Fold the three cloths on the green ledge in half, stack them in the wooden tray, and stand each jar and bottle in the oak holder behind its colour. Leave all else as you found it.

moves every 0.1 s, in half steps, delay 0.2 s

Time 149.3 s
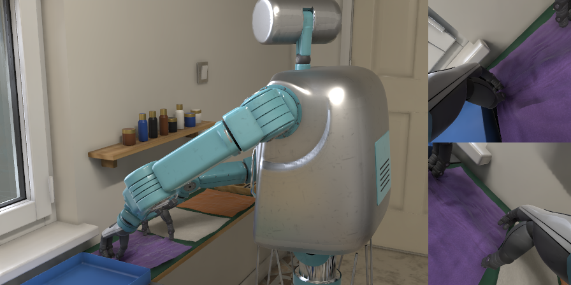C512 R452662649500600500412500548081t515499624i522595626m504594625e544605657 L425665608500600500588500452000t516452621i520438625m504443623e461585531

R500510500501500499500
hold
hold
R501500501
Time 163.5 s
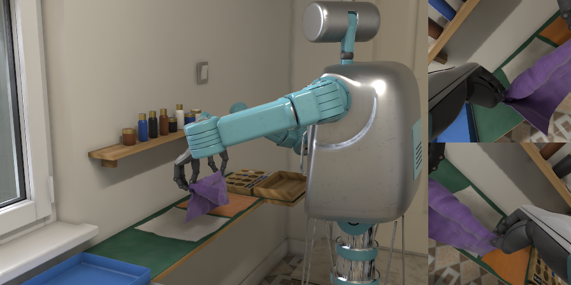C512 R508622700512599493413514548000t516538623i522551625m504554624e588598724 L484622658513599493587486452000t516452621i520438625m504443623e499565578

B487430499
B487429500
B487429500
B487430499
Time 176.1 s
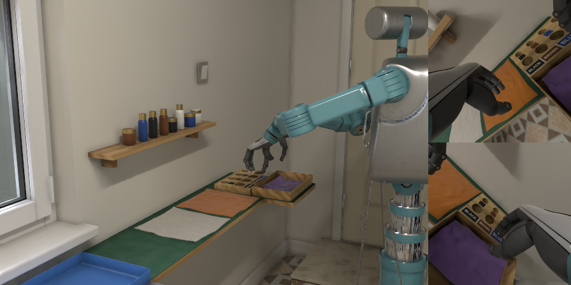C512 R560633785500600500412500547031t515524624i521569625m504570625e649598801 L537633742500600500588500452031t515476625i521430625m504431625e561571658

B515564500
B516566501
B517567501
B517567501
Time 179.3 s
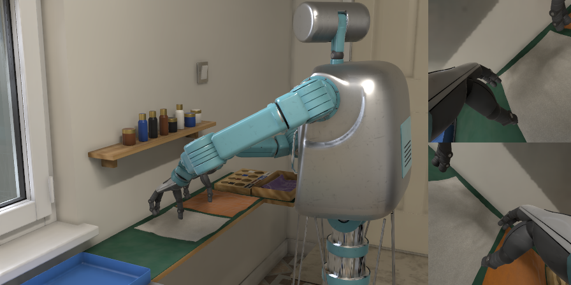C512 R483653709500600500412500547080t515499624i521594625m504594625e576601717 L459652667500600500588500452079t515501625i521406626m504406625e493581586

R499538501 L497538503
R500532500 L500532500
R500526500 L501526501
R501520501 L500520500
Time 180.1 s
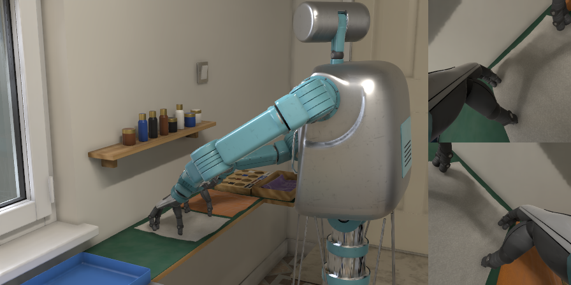C512 R483664710500600500412500547080t515499624i521594625m504594625e576602713 L459664667500600500588500452079t515501625i521406626m504406625e496586591

hold
L500502500
R500504500 L500504500
R500508500 L500508500
R500510500 L500508500
R500510500 L500510500t501501500
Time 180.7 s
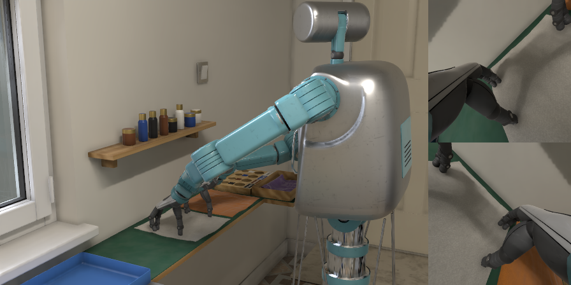C512 R483665710500600500412500547080t515499624i521594625m504594625e575602713 L459665668500600500588500452079t515501625i521406626m504406625e496586591

Lt501496500i500503500m500502500
Rm500501501 Lt501491501i500506501m500503500
R500510500 Lt501489501i500507501m500504500
Rm500502501 Lt501491501i500504500
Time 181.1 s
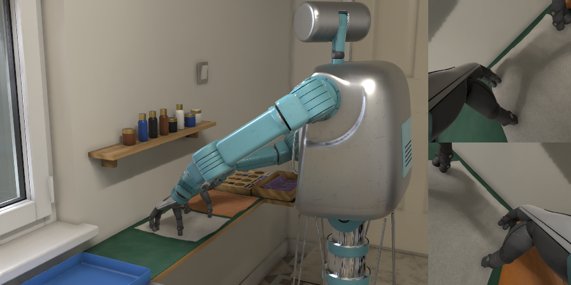C512 R483665710499600500412499547080t515499624i521594625m504593625e575602713 L459665668499600500588501452079t514501625i521407626m504407625e497586591

Rm501502501 Lt501495501i500502500m500503501
Rm501503501 Lt501497500i500500499m500501500
Rt501502501 Lt501498500i500499500
Lt501499500i500498500
Rt501507500i500494500m500494500 Lt501492500i500503500m500504500
R501510499500500500500t501512500i500488500m500488500 Lt501482500i500510500m500507500
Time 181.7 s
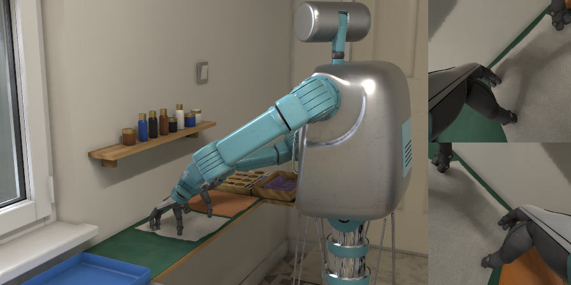C512 R483665710499600500412499548080t515499624i521594625m504593625e575602713 L459665668499600500588501452075t514499625i521410626m504408625e497586592

Ri500487500 Lt502471499i500516500m500511500
R503508500t501501500i500488500m501500500 Lt502471497i500517499m500512499
Ri500488500 Lt502473496i500516498m500511499
Rt501512501i500495500m500496500 Lt502475494i500518497m500513499
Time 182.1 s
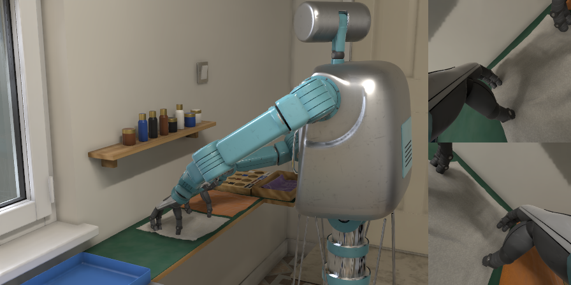C512 R483665710499600500412499547067t514502624i521581625m504586625e576603713 L459665668500600500588500452050t515484625i521420626m504417625e497586591

R501510501t501524500i500491499m500491500 Lt501482495i499519496m501514499
Rt502534497i499486497m500487499 Lt501487496i499518496m501513499
Ri499486497 L503508497t500494499i500512497m500509499
R500508503t503531495i500489497m500490498 L500508500t498521505i501488503m500496502
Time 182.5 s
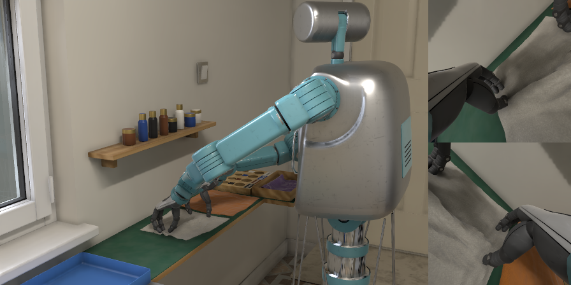C512 R483665710499600500412499547053t514508625i521571624m504582625e576603713 L459666668499600500588501452007t517458619i520438622m505432623e497586592

R499502501500500500500t503528494i500490498m500490499 L499502501500500500500t498522506i501486504m499493503
Rt502520495i500490498m500489499 Lm500491503
Rt501512496i500490498m500489499 Lt499513502i500491502m500491503
Rt500508498i500491499m500491499 Lt500509501i500494501
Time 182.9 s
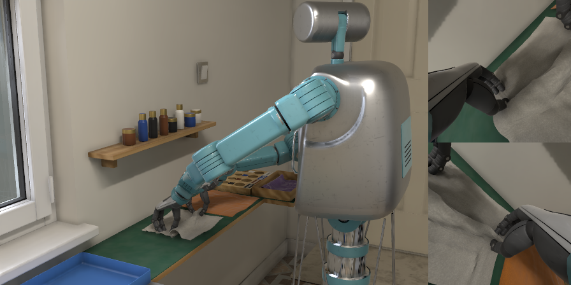C512 R483665710500600500412500547008t517540619i521557621m504569623e576603713 L458665668499600500588501452026t515472623i521432625m504431625e497586591

Rt500508497i500490498m500492499 L499506499t500509501i500494501m500493502
Rt500509497i499489497m500494499
Rt500505499i499492498m500497500 Lt500506501
Rt499502500i500495499m500499501 Lt500506501
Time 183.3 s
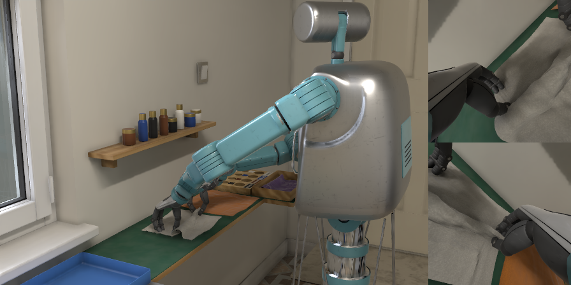C512 R483665709499600500412500547002t517540620i521555623m504559622e576603713 L458665668499600501588501452035t515478624i521427625m504428625e497586591

Rt499501500i500495499
Rt499500501i500496500 Li500498500
R499502501t499496502i500501501m500503502 Li500499500
R500498500t499487502i500514502m500513502 Lm499496501
Rt499479502i500520501m500518502 Li500501500
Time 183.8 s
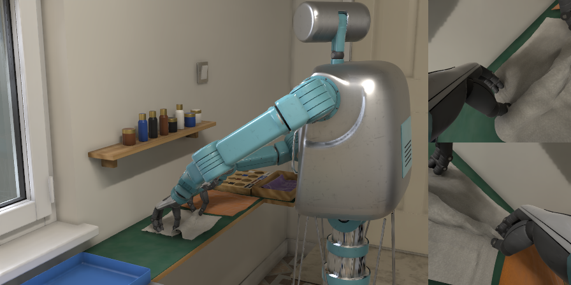C512 R483665709499600500412500547004t516537622i521553624m504558624e576603713 L458665668499600501588501452037t515478624i521426626m504427625e497586591

Rt500480502i500523501m500514501 Lt501505501
R499500501t500486501m500511500 Li500502500
Lm500497501
hold
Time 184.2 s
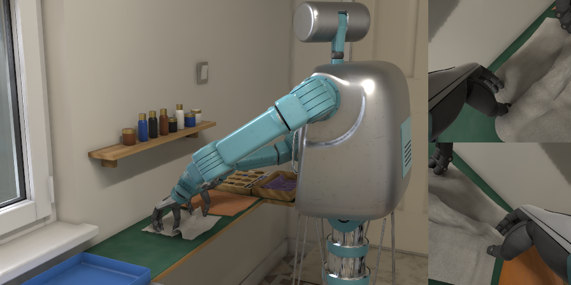C512 R483665709500600500412500547044t515517625i521576626m504575626e576603713 L458665668499600500588501452037t515479624i521426626m504427626e497586592

Rt500501500i500499500m500499500 Lt501509501i500497500m500493501
R499496499t500496500i500504500m500504500 L503502497t501516500i500491500m500487501
R497490500t500491500i500510500m500510500 L503498497499500499500t501524499i500486500m500479500
R496484501t500485500i500516500m500516500 L501490499t501531497i500483500m500474498
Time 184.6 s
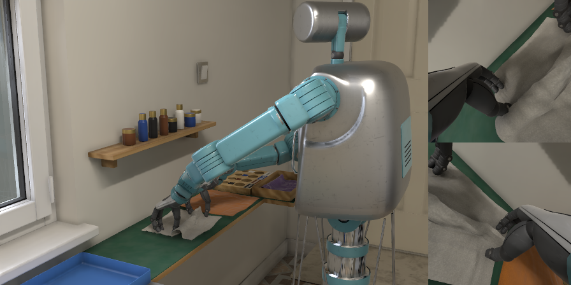C512 R483664709500600500412500547049t515514625i521579626m504578625e576603713 L458665668499600500588501452042t515481625i521424626m504423626e497586591

R497482503 L499482499500500497500t500520498i500484500m501473497
R496482504 L501480499t499506500m500490499
R493484504501502499500 L504480499t499497501m500503500
R490484504 L506482494t499494501m500509501
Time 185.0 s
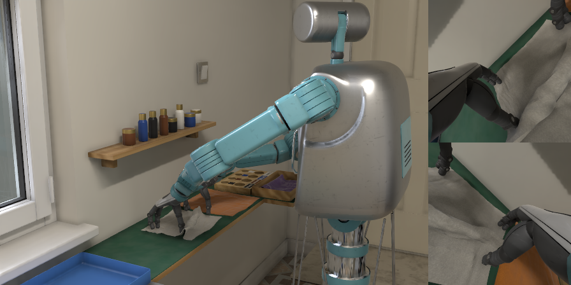C512 R482661710499600500412500547078t515500625i521594626m504594625e575602714 L459662668500600500588500452094t516509623i521405626m504394624e495585590

R490486504 L507484493
R490490504 L508488494
R493492504 L507494496
hold
